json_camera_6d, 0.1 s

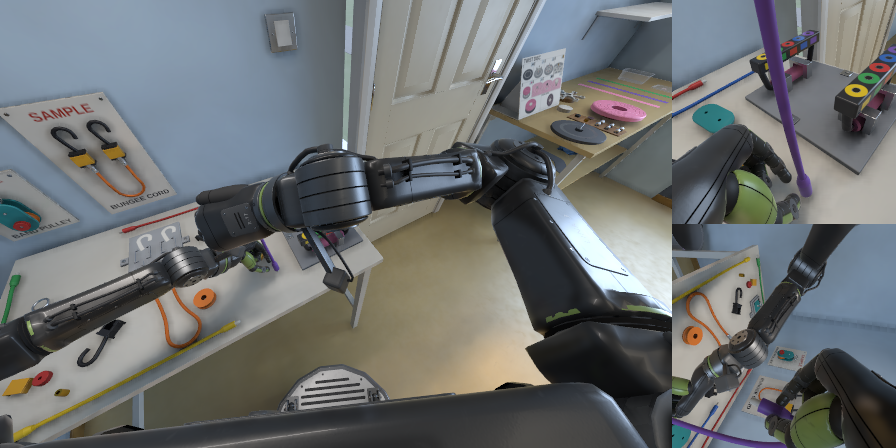R -163 -4 367, -38 -14 92, -88 37 -30, 2, tips 19 35 124, 16 60 125, 7 45 62, -10 43 56, -22 42 51. L -197 115 639, 46 58 67, 4 74 -67, 4, tips 16 -33 122, 16 -60 123, 7 -43 73, -10 -40 65, -22 -39 58. Base. Head -5 50. Camera 1387, 0 -64 -77
{"right": {"position": [-0.163, -0.004, 0.367], "rotation": [0.301, 0.917, 0.261, -0.876, 0.374, -0.305], "gripper": 0.002, "thumb": [0.019, 0.035, 0.124], "index": [0.016, 0.060, 0.125], "middle": [0.007, 0.045, 0.062], "ring": [-0.010, 0.043, 0.056], "little": [-0.022, 0.042, 0.051]}, "left": {"position": [-0.197, 0.115, 0.639], "rotation": [0.884, -0.338, -0.322, 0.040, 0.742, -0.669], "gripper": 0.004, "thumb": [0.016, -0.033, 0.122], "index": [0.016, -0.060, 0.123], "middle": [0.007, -0.043, 0.073], "ring": [-0.010, -0.040, 0.065], "little": [-0.022, -0.039, 0.058]}, "base": [0.000, 0.000, 0.000], "head": [-0.088, 0.872]}

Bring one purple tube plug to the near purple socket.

{"right": {"position": [-0.163, -0.003, 0.366], "rotation": [0.301, 0.917, 0.262, -0.876, 0.375, -0.305], "gripper": 0.000, "thumb": [0.017, 0.047, 0.120], "index": [0.017, 0.050, 0.122], "middle": [0.007, 0.045, 0.063], "ring": [-0.010, 0.043, 0.056], "little": [-0.021, 0.042, 0.051]}, "left": {"position": [-0.179, 0.115, 0.641], "rotation": [0.884, -0.339, -0.322, 0.040, 0.742, -0.669], "gripper": 0.014, "thumb": [0.014, -0.026, 0.124], "index": [0.015, -0.068, 0.125], "middle": [0.007, -0.043, 0.074], "ring": [-0.010, -0.041, 0.066], "little": [-0.022, -0.039, 0.060]}, "base": [0.000, 0.000, 0.000], "head": [-0.087, 0.872]}
